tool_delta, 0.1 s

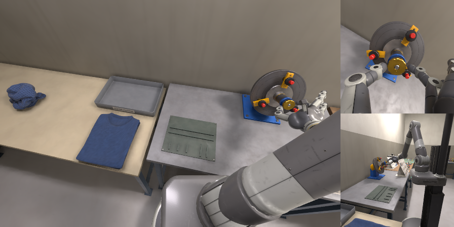R 569 574 461, 19 42 89, 89 -45 2, 54, tips 0 -40 176, 30 124 157, 0 38 178, -30 124 157. Base. Head 0 54. Camera 1694, 0 81 59, 100 0 0

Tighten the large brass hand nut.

R500500500500500500493t500505500i500500500m500495500r500500500 B500500500
